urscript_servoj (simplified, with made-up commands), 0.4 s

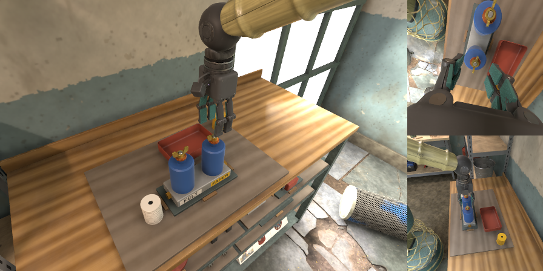R joints 160 -5 25 97 -2 -62 101, 675 73 236, 0 0 -100, 96 26 0, 56. Torso joints 469. Camera 247 269 593, 71 -27 -65, -35 -94 1
servoj([2.7838, -0.0950, 0.4311, 1.6948, -0.0433, -1.0756, 1.7608])
rq_move(127)
set_torso([0.469])

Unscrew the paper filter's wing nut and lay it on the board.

servoj([2.7555, -0.1082, 0.4221, 1.7358, -0.0427, -1.0046, 1.7504])
rq_move(126)
